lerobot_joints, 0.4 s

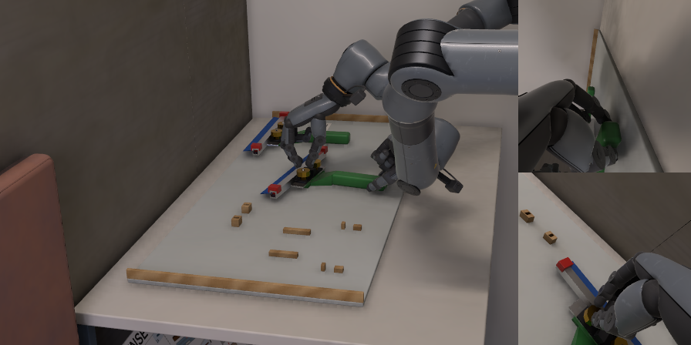R joints 66 68 -83 102 47 -42 62, 663 -205 62, 5 1 -100, 98 17 5, 5, tips 17 36 124, 24 58 125, 6 58 125, -13 40 67. L joints 94 17 -120 91 -17 -35 85, 521 -211 25, 69 -12 -72, -2 98 -18, 10, tips 14 -28 123, 25 -64 125, 6 -45 63, -14 -43 56. Torso joints 624. Camera 238 1329 650, 30 -88 -36, -95 -30 -5
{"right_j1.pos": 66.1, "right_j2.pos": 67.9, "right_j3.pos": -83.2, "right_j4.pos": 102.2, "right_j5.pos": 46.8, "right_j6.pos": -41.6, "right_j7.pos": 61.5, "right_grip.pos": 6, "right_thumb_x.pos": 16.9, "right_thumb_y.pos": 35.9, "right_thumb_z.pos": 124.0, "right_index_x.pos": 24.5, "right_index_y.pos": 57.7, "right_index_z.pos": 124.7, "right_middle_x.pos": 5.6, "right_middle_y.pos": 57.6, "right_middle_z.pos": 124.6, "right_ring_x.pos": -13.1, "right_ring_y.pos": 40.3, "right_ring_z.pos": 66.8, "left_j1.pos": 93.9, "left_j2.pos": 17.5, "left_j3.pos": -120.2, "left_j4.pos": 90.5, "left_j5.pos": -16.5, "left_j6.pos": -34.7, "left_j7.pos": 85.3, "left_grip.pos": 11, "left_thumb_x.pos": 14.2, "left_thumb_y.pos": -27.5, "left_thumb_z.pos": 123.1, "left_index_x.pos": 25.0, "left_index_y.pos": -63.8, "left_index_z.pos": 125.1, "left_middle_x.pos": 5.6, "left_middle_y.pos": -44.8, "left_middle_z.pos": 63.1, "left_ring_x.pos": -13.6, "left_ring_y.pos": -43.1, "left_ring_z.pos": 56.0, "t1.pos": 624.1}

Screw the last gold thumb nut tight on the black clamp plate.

{"right_j1.pos": 73.9, "right_j2.pos": 68.5, "right_j3.pos": -88.3, "right_j4.pos": 95.3, "right_j5.pos": 88.5, "right_j6.pos": -28.1, "right_j7.pos": 5.4, "right_grip.pos": 5, "right_thumb_x.pos": 16.9, "right_thumb_y.pos": 36.6, "right_thumb_z.pos": 123.8, "right_index_x.pos": 24.6, "right_index_y.pos": 58.0, "right_index_z.pos": 124.2, "right_middle_x.pos": 5.6, "right_middle_y.pos": 57.9, "right_middle_z.pos": 124.7, "right_ring_x.pos": -13.1, "right_ring_y.pos": 40.3, "right_ring_z.pos": 67.0, "left_j1.pos": 93.7, "left_j2.pos": 17.0, "left_j3.pos": -120.6, "left_j4.pos": 89.9, "left_j5.pos": -16.1, "left_j6.pos": -34.2, "left_j7.pos": 85.1, "left_grip.pos": 0, "left_thumb_x.pos": 20.9, "left_thumb_y.pos": -55.8, "left_thumb_z.pos": 113.0, "left_index_x.pos": 23.1, "left_index_y.pos": -35.4, "left_index_z.pos": 112.5, "left_middle_x.pos": 5.6, "left_middle_y.pos": -44.8, "left_middle_z.pos": 63.0, "left_ring_x.pos": -13.5, "left_ring_y.pos": -43.2, "left_ring_z.pos": 55.9, "t1.pos": 624.8}
